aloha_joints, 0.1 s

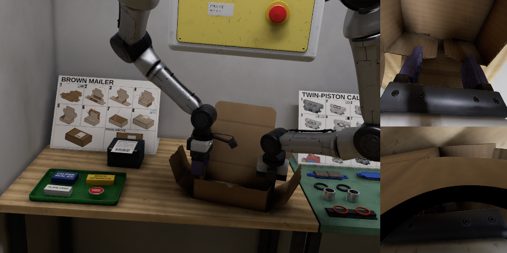R joints 6 23 -55 89 11 -69 60, 318 -127 40, 15 -1 -99, -10 -100 0, 3. L joints 57 22 -125 94 47 -53 0, 318 106 83, -1 0 -100, -99 11 1, 66. Torso joints 662. Base. Camera -938 -27 664, 93 13 -33, 16 -99 6
[0.996, 0.386, -2.173, 1.641, 0.820, -0.920, 0.008, 0.70, 0.104, 0.404, -0.968, 1.557, 0.191, -1.210, 1.039, 0.03, 0.662, 0.000, 0.000, 0.000]

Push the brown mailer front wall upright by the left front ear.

[0.980, 0.376, -2.174, 1.600, 0.815, -0.900, -0.002, 0.67, 0.110, 0.399, -0.971, 1.542, 0.207, -1.210, 1.025, 0.19, 0.660, 0.000, 0.000, 0.000]
